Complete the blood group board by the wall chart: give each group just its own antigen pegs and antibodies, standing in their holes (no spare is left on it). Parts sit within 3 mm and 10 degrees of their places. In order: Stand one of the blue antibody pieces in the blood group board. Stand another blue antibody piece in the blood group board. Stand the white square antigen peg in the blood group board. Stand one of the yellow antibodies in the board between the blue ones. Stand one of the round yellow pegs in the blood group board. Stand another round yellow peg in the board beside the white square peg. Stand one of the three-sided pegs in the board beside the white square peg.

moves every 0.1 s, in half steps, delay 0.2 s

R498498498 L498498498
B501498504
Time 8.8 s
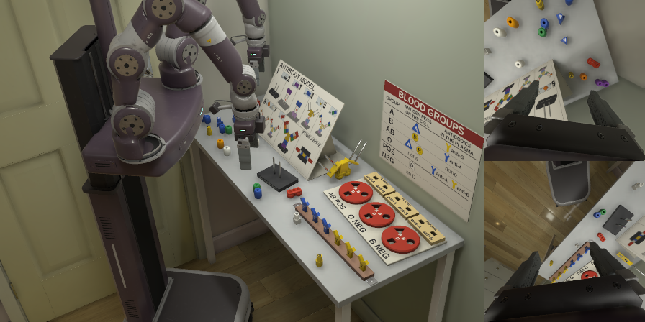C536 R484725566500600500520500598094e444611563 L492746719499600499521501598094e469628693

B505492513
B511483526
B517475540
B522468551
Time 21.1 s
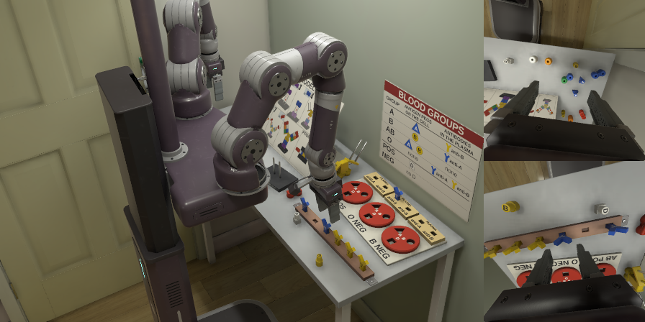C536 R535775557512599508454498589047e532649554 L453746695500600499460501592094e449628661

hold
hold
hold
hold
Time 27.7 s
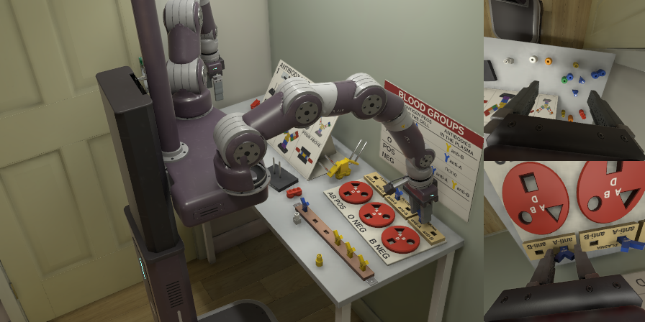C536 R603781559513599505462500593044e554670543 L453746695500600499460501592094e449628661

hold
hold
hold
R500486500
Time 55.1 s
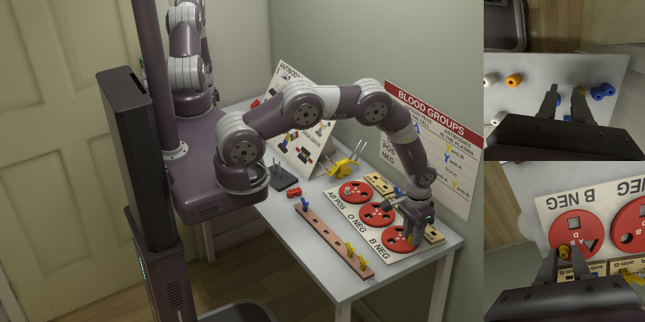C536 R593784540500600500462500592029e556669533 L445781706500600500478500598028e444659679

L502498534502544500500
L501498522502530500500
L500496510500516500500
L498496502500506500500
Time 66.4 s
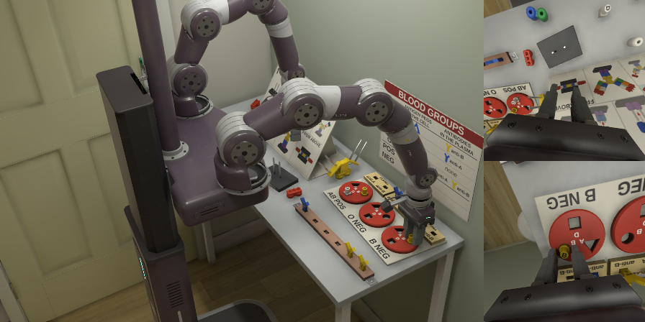C536 R593785540500600500462500592029e556669533 L513759641500600500492500600028e493635632

L431528611502488500500
L435528611502488502500
L435526611502486502500
L437526613502486502500
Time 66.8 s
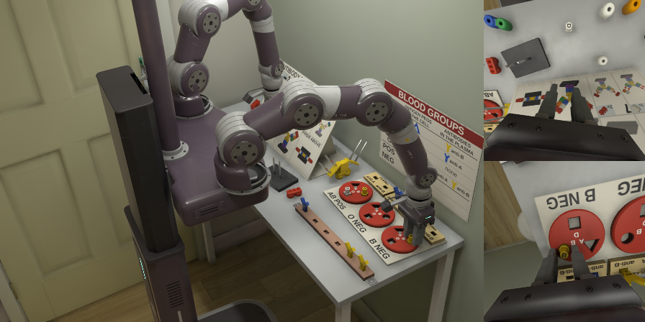C536 R593784540500600500462500592029e556669533 L499765665501600499484501599028e484641650

L437526613502488502500
L437526613504488500500
L439526613504486500500
L439526611502486502500
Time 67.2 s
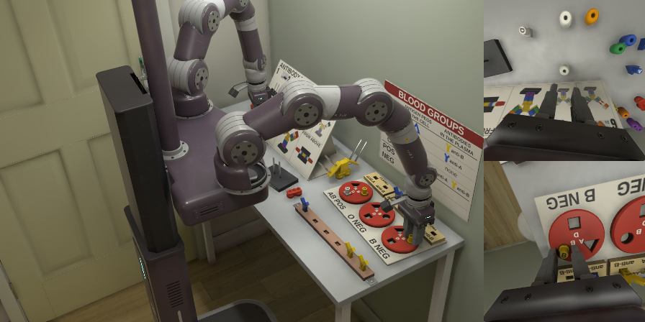C536 R593784540500600500462500592029e556669533 L486771688501600499474501597028e473649666

L439528607502488502500
L443528601502490502500
L454526582504490500500
L465522560504492500500
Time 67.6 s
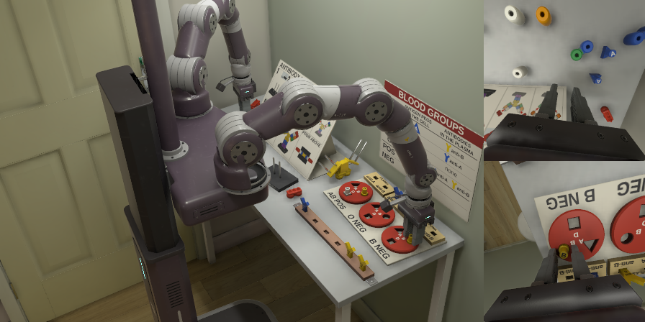C536 R593784540500600500462500592029e556669533 L474777711500600499466501594028e463660677

L478518535
L491512514
L496506504
hold
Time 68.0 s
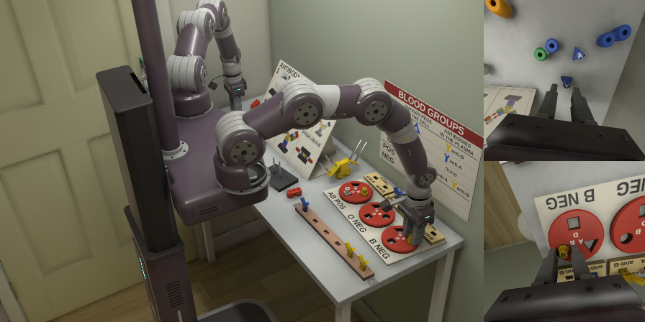C536 R593784540500600500462500592029e556669533 L470781720500600500463500593028e460667680

R498498498
hold
hold
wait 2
L500498496
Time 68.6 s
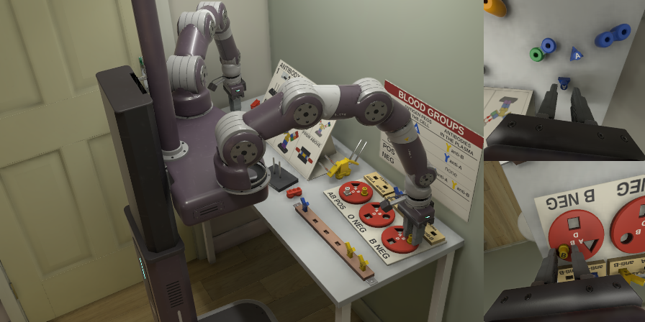C536 R593784540500600500462500592029e556669533 L469782720500600500463500593028e459668680

L502496496
L502496496
hold
hold
L498498498
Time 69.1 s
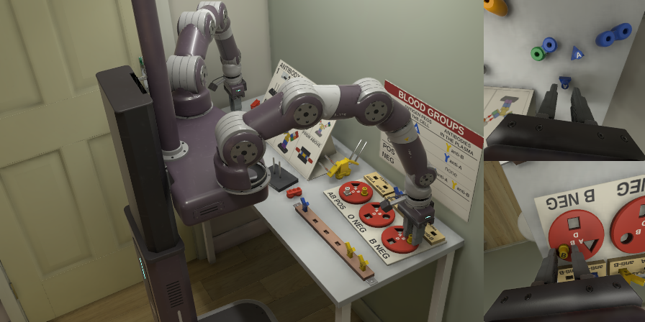C536 R593784540500600500462500592029e556669533 L470782720500600500463500593028e460668680

L498502498
L498510498
Re498502500 L500516498e504514508
L500520498
L498520498
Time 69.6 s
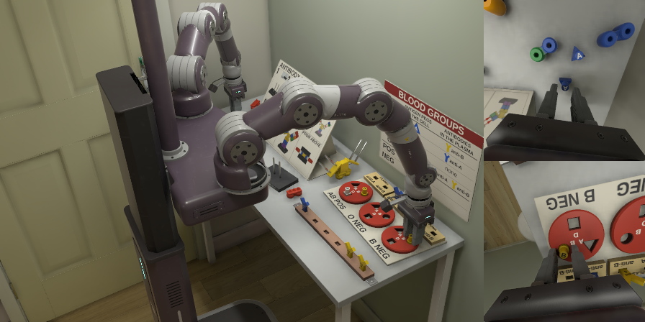C536 R593784540500600500462500592029e556669533 L470784720500600500463500593028e460669681

L498514498
hold
L500500498
L500498498500500500480
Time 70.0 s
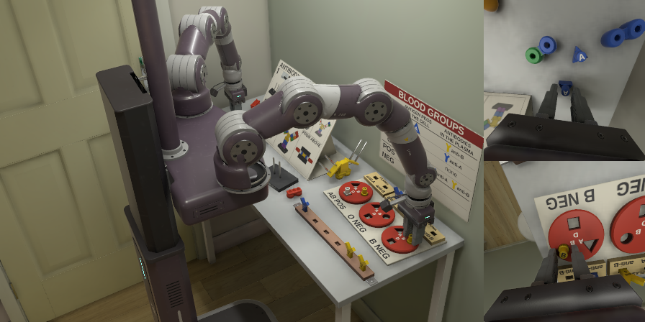C536 R593784540500600500462500592029e555669533 L470788720500600500463500593028e460672682

hold
hold
hold
hold
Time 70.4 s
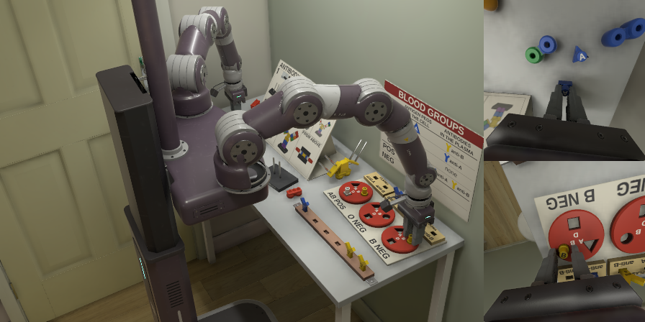C536 R593784540500600500462500592029e555669533 L470788720500600500463500593013e460673682

hold
L498484498500500500504
L502468492
L513454471500502500500
L527446445
L542446420
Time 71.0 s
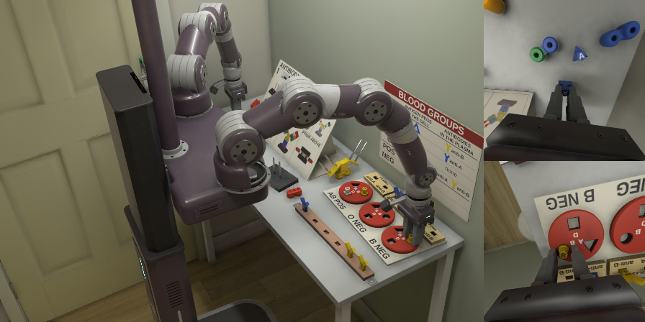C536 R593784540500600500462500592029e555669533 L471782718500600500463500593014e461666680

L553452400498502500500
L557460393498504500500
L557464391
L557466389498502498500
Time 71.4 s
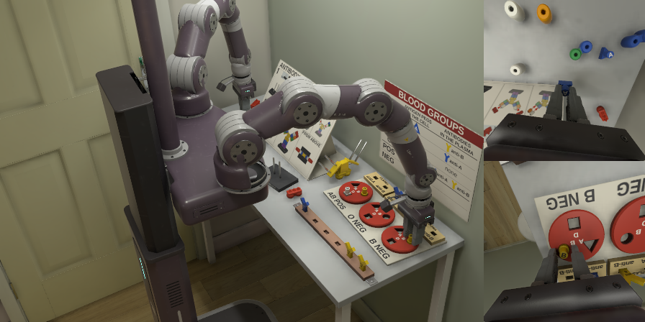C536 R593784540500600500462500592029e555669533 L482772699500600501465499594014e470651671

L557468391
L557468391496504500500
L557466391
L559466391498502498500
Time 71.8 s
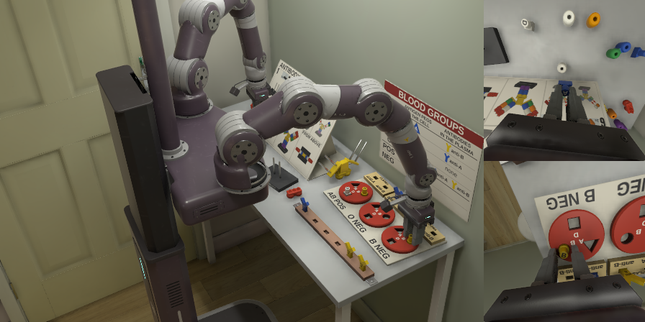C536 R593784540500600500462500592029e555669533 L494765676500600501467499594014e480641657

L563466393498502498500
L565468395
L567468397496504500500
L571468399
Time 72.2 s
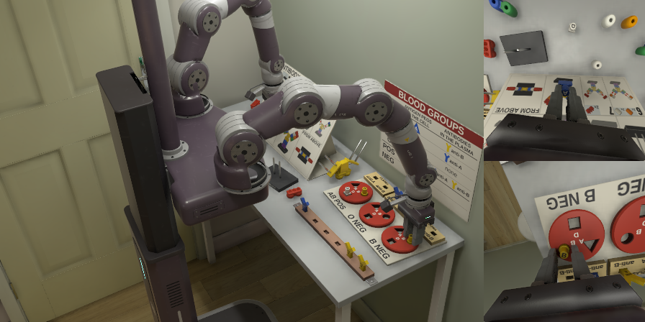C536 R593784540500600500462500592029e555669533 L508758653500600501468499595014e489634640

L575466401498502498500
L580466408498502498500
L586468412
L590470418498502500500
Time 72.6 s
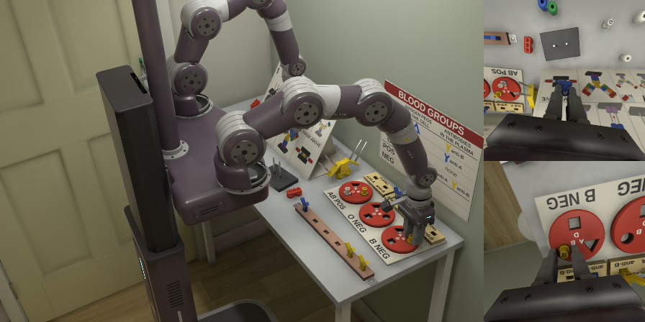C536 R593784540500600500462500592029e555669533 L524751633500600501470499595014e495630624

L596472424498504500500
L601476433
L603484437498502498500
L595508442
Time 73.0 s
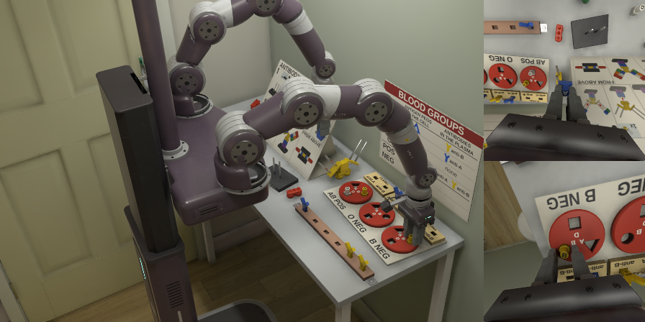C536 R593784539500600500462500592029e555669533 L548745616499600501472499596014e502633613

L580536452
L558568467498502498500
L533596482
L514610493
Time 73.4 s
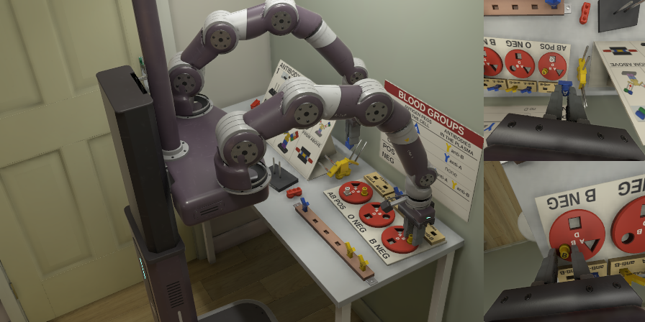C536 R593785539500600500462500592029e555669533 L563752607499600500473499596014e513647607

L504608498
L498590500
L496568500
L498542500
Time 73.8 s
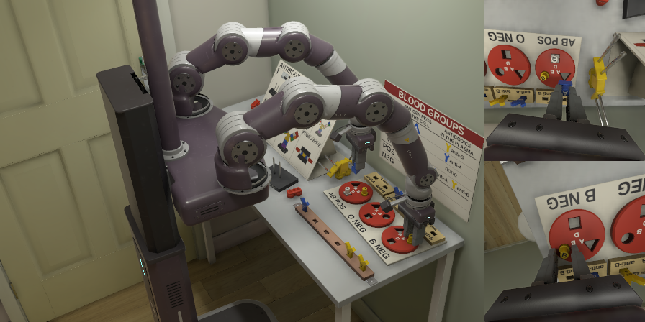C536 R593785539500600500462500592029e555669533 L565774606499600500473500596014e519665607

L498522502
L498508502
hold
L498500500
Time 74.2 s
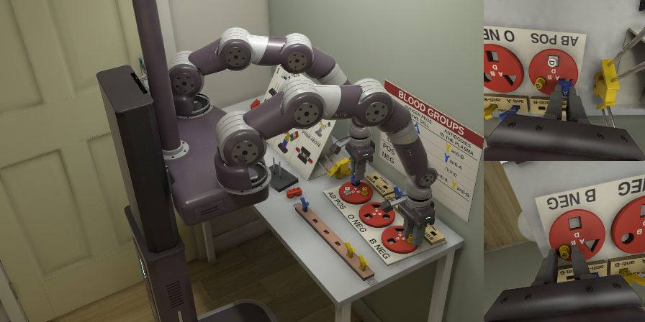C536 R593785539500600500462500592029e555669533 L565781606500600500473500596014e519670607

hold
hold
hold
L496498502
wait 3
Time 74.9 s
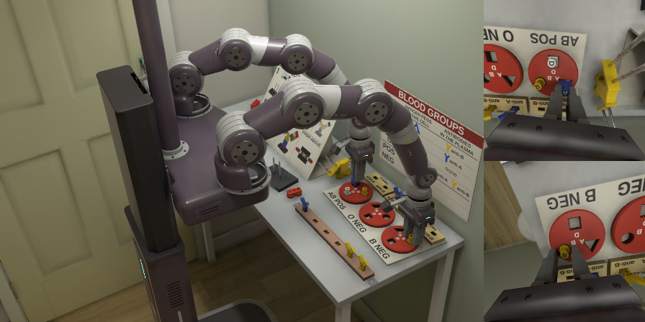C536 R593785539500600500462500592029e555669533 L565781606500600500473500596014e519670607

hold
hold
L496498504
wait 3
L498500500
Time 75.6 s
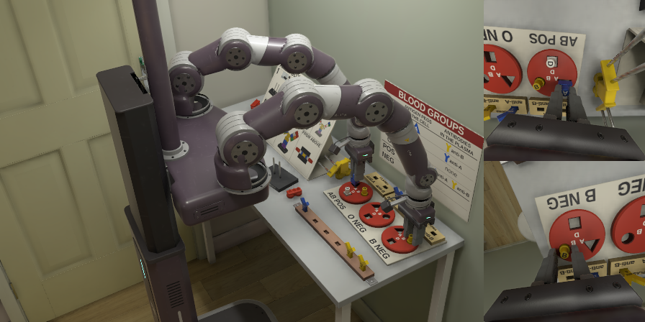C536 R593785539500600500462500592029e555669533 L565781606500600500473500596014e519670607

L498502500500498498500
L498504502
L498506502500500500500
L498506502
L498506500
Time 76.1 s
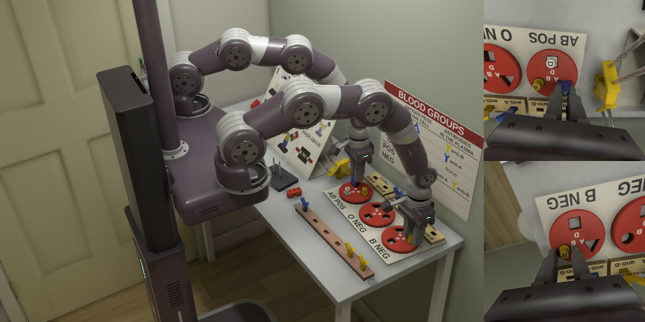C536 R593785539500600500462500592029e555669533 L565782606500600500472500596014e520671607

L496510500
L496514500
L496512502
L496506502
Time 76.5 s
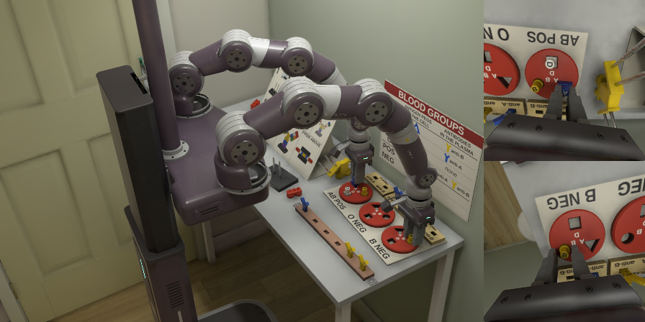C536 R593785539500600500462500592029e555669533 L565785606500600500473500596014e520674607

hold
hold
L496500502500500500515
hold
hold
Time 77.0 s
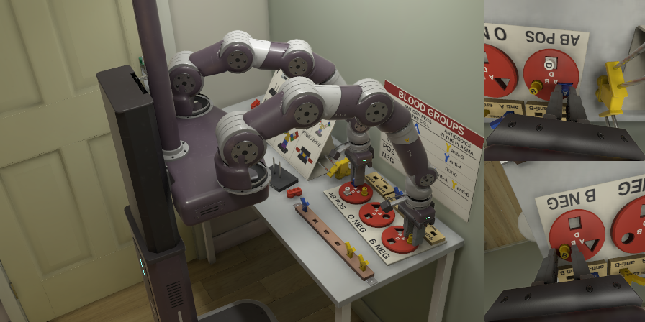C536 R593785539500600500462500592029e555669533 L565786606500600500473500596021e520674607

hold
L498496500
L498486500
L498470500
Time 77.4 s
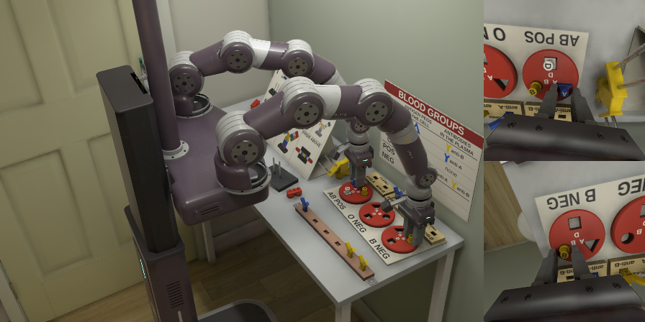C536 R593785539500600500462500592029e555669533 L564786606500600500473500596029e520674607

L494446498
L488428491
L473420473
L456422454
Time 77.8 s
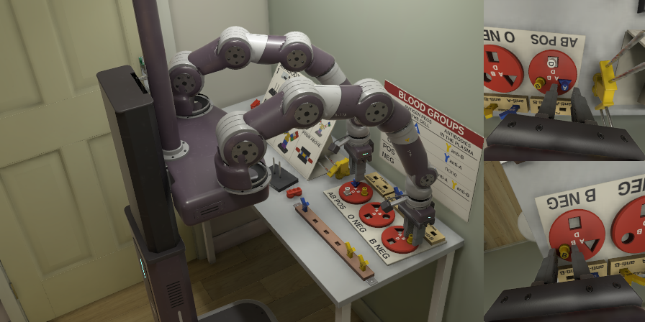C536 R593785539500600500462500592029e555669533 L564776605500600500473500596029e518664606

L443430439
L437440433
L443452441
L454462454
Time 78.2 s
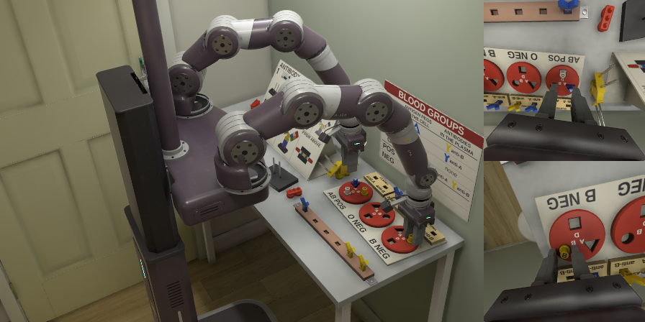C536 R593784539500600500462500592029e555669533 L552759592501600501473500596029e511647599

L467476468
L481484481
L490492492
hold
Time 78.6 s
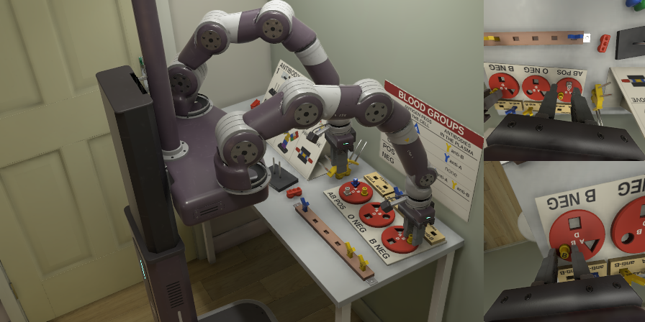C536 R593784539500600500462500592029e555669533 L546755586500600501473499596029e506641594

hold
hold
R498486502
R496472500
R494448500
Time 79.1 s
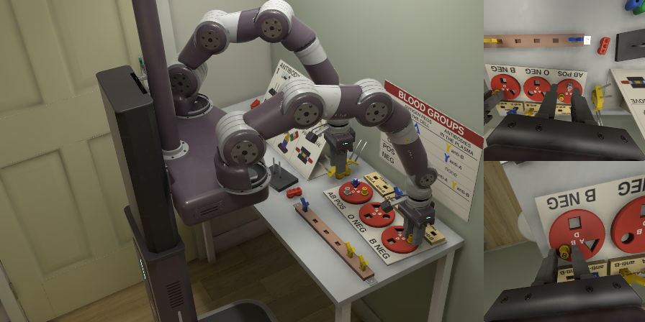C536 R593784539500600500462500592029e555668533 L546755586500600500473500596029e506640594

R488430497
R468422489
R447424480
R427432473 L496498500
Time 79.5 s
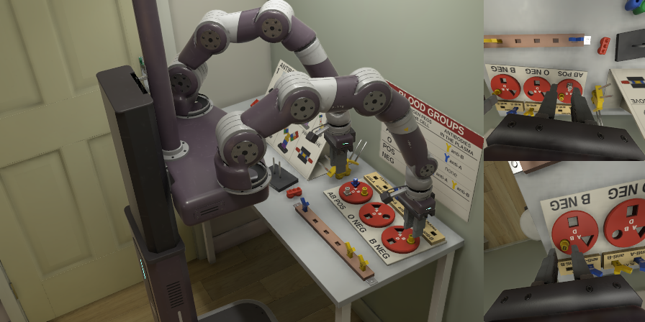C536 R590771538501600500462500592029e552655532 L546755586500600500473500596029e506641594

R419442470
R427454473500500502500
R441464479
R459476486
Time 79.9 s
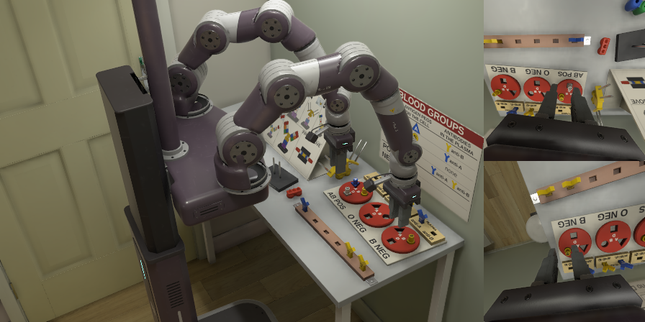C536 R575758532501600500462500592029e543639528 L546755585500600500473500596029e506641594

R474484491
R486492497
hold
hold
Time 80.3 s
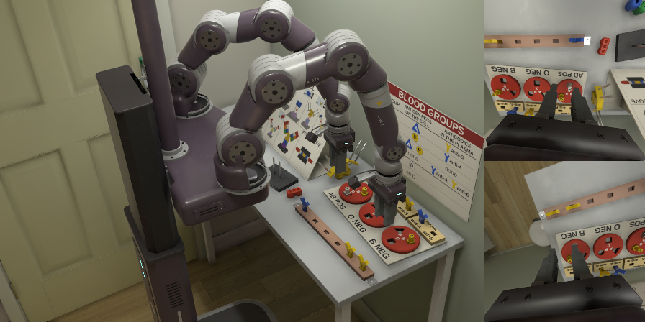C536 R569755530500600500462500592029e539634527 L546755586500600500473500596029e506641594

hold
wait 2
R496496502
hold
hold
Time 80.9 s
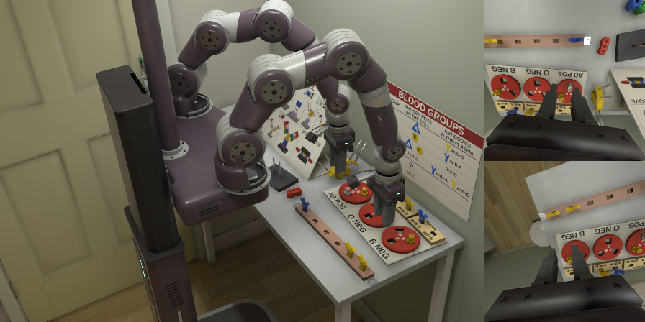C536 R569755530500600500462500592029e539634527 L546755586500600500473500596029e506641594

R498498502
hold
hold
hold
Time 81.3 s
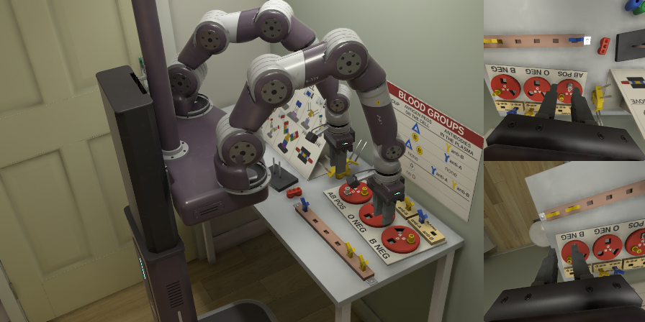C536 R569755530500600500462500592029e539634527 L546755586500600500473500596029e506641594

hold
hold
hold
hold
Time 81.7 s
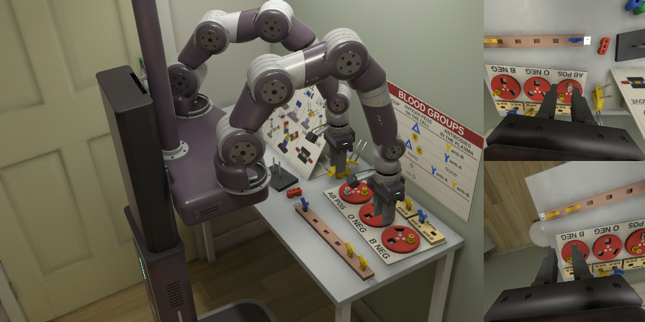C536 R569755530500600500462500592029e539634527 L546755586500600500473500596029e506641594

done
